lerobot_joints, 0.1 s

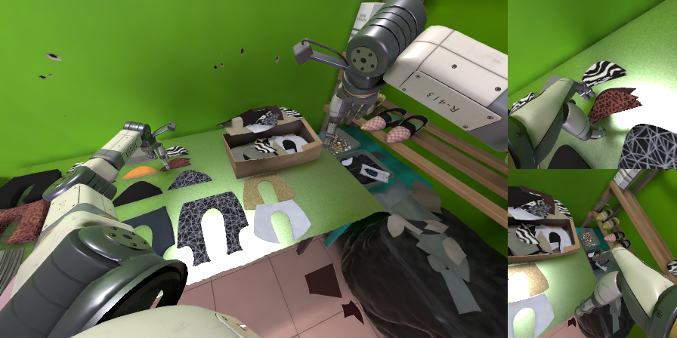R joints 104 9 -79 80 -113 93 -111, 511 43 327, 0 0 -100, 100 0 0, 96, tips 15 -12 123, 21 106 124, 4 106 125, -13 107 122, -28 104 102. L joints 18 68 -11 52 56 -59 34, 376 633 41, -4 -18 -98, -49 -86 18, 68, tips 15 -5 125, 23 -89 126, 6 -88 125, -10 -41 66, -21 -39 60. Torso joints 497. Camera 109 39 568, 59 33 -74, 49 -87 0
{"right_j1.pos": 104.4, "right_j2.pos": 8.8, "right_j3.pos": -78.8, "right_j4.pos": 80.2, "right_j5.pos": -113.3, "right_j6.pos": 93.2, "right_j7.pos": -111.5, "right_grip.pos": 100, "right_thumb_x.pos": 14.9, "right_thumb_y.pos": -12.0, "right_thumb_z.pos": 123.1, "right_index_x.pos": 21.1, "right_index_y.pos": 105.6, "right_index_z.pos": 124.2, "right_middle_x.pos": 3.9, "right_middle_y.pos": 106.3, "right_middle_z.pos": 125.3, "right_ring_x.pos": -12.6, "right_ring_y.pos": 106.7, "right_ring_z.pos": 121.6, "right_little_x.pos": -28.2, "right_little_y.pos": 104.3, "right_little_z.pos": 102.2, "left_j1.pos": 18.2, "left_j2.pos": 68.2, "left_j3.pos": -10.7, "left_j4.pos": 51.8, "left_j5.pos": 56.0, "left_j6.pos": -59.5, "left_j7.pos": 34.0, "left_grip.pos": 71, "left_thumb_x.pos": 14.8, "left_thumb_y.pos": -5.2, "left_thumb_z.pos": 124.7, "left_index_x.pos": 23.4, "left_index_y.pos": -88.9, "left_index_z.pos": 125.8, "left_middle_x.pos": 6.3, "left_middle_y.pos": -88.2, "left_middle_z.pos": 125.3, "left_ring_x.pos": -10.2, "left_ring_y.pos": -40.6, "left_ring_z.pos": 65.6, "left_little_x.pos": -21.4, "left_little_y.pos": -39.0, "left_little_z.pos": 59.7, "t1.pos": 497.2}

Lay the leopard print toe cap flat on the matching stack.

{"right_j1.pos": 104.4, "right_j2.pos": 8.8, "right_j3.pos": -78.8, "right_j4.pos": 80.2, "right_j5.pos": -113.3, "right_j6.pos": 93.2, "right_j7.pos": -111.4, "right_grip.pos": 100, "right_thumb_x.pos": 14.9, "right_thumb_y.pos": -12.0, "right_thumb_z.pos": 123.1, "right_index_x.pos": 21.1, "right_index_y.pos": 105.6, "right_index_z.pos": 124.2, "right_middle_x.pos": 3.9, "right_middle_y.pos": 106.3, "right_middle_z.pos": 125.3, "right_ring_x.pos": -12.6, "right_ring_y.pos": 106.7, "right_ring_z.pos": 121.6, "right_little_x.pos": -28.2, "right_little_y.pos": 104.3, "right_little_z.pos": 102.2, "left_j1.pos": 15.9, "left_j2.pos": 70.5, "left_j3.pos": -9.3, "left_j4.pos": 55.3, "left_j5.pos": 57.3, "left_j6.pos": -61.3, "left_j7.pos": 35.8, "left_grip.pos": 74, "left_thumb_x.pos": 14.9, "left_thumb_y.pos": -3.8, "left_thumb_z.pos": 124.5, "left_index_x.pos": 23.3, "left_index_y.pos": -89.8, "left_index_z.pos": 125.8, "left_middle_x.pos": 6.2, "left_middle_y.pos": -89.0, "left_middle_z.pos": 125.2, "left_ring_x.pos": -10.2, "left_ring_y.pos": -40.6, "left_ring_z.pos": 65.6, "left_little_x.pos": -21.0, "left_little_y.pos": -38.9, "left_little_z.pos": 59.7, "t1.pos": 497.3}
